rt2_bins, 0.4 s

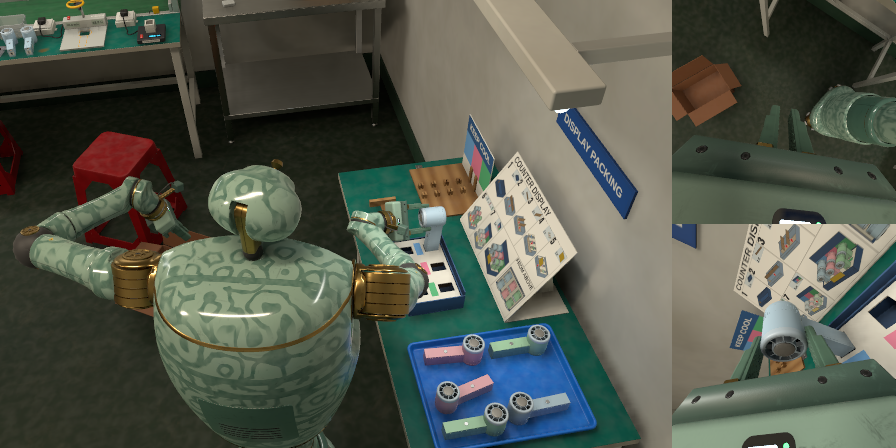R 606 -354 170, 47 -84 -26, -65 -13 -75, 57. L 454 316 213, 22 -37 -90, -87 -50 0, 14. Base. Camera -739 -244 1489, 70 8 -71, 9 -100 -2

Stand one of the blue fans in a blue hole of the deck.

0 121 132 104 119 116 128 147 128 128 128 128 128 128 223 128 128 128
